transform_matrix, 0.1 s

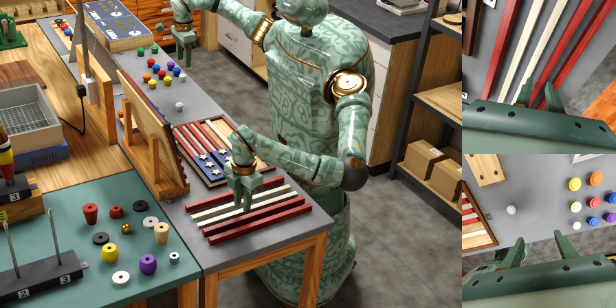R 366 -371 159, 0 0 -100, 0 -100 0, 60. L 504 333 62, -3 -1 -100, -24 97 0, 27. Base. Camera 1143 1408 1101, -40 -72 -57, -88 47 3
right matrix: 1.000 -0.001 -0.002 0.366 -0.001 -1.000 -0.001 -0.371 -0.002 0.001 -1.000 0.159; gripper: 0.060
left matrix: -0.970 -0.240 -0.027 0.504 -0.240 0.971 -0.009 0.333 0.028 -0.003 -1.000 0.062; gripper: 0.027
base: 0.000 0.000 0.000

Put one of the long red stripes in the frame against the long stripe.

right matrix: 1.000 -0.001 -0.002 0.366 -0.001 -1.000 -0.002 -0.372 -0.002 0.002 -1.000 0.159
left matrix: -0.996 -0.090 -0.015 0.520 -0.090 0.996 -0.008 0.364 0.015 -0.006 -1.000 0.061
